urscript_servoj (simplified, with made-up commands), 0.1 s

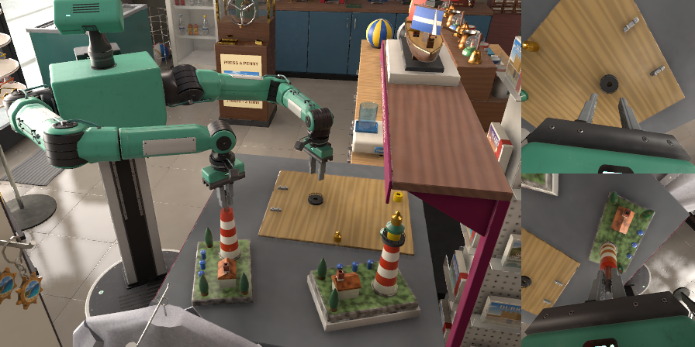R joints 97 -13 -96 71 -81 85 -107, 525 224 224, 0 0 -100, 17 -99 0, 13. L joints -38 70 40 110 75 -95 -78, 380 611 131, 1 0 -100, -100 -9 -1, 40. Torso joints 677. Base. Camera 1501 -85 954, -78 33 -53, 41 91 -2
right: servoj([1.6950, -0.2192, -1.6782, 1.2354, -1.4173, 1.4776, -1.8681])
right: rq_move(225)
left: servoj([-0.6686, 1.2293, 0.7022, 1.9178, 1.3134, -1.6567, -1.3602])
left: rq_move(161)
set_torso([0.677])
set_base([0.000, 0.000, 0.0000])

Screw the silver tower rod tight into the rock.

right: servoj([1.7171, -0.2187, -1.7046, 1.2379, -1.3824, 1.4508, -1.3928])
right: rq_move(255)
left: servoj([-0.6684, 1.2292, 0.7035, 1.9179, 1.3139, -1.6581, -1.3605])
set_base([0.000, 0.000, -0.0002])
